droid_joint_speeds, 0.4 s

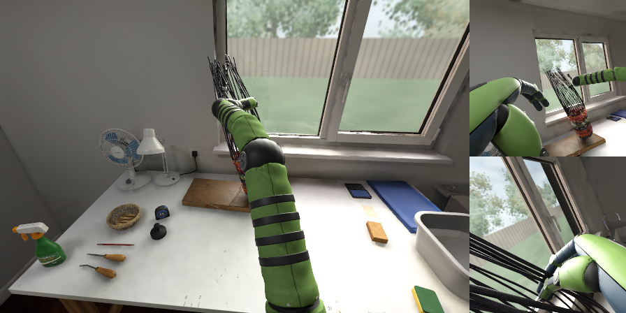R joints 8 37 -18 50 93 -56 -32, 772 -746 556, 67 -60 -43, -55 -80 26, 0, tips 14 42 145, 22 47 144, 6 45 144. L joints 15 31 21 64 50 78 -66, 666 149 559, -15 -72 -68, -42 67 -61, 118, tips 15 27 141, 23 -110 144, 6 -110 144. Torso joints 581. Head -40 29. Camera 44 -59 841, 67 -56 -49, -64 -77 0

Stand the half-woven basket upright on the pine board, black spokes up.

[-0.01, -0.05, -0.04, 0.16, -0.03, -0.08, 0.23, 1.00, 0.000, 0.000, 0.000, 0.000, 0.000, 0.000, -0.001, 0.003, 0.000, 0.00, 0.00, 0.00, 0.00, 0.00, 0.00, 0.00, 0.00, 0.000, 0.000, 0.000, 0.000, 0.000, 0.000, 0.000, 0.000, 0.000, 0.000, 0.00, 0.00]
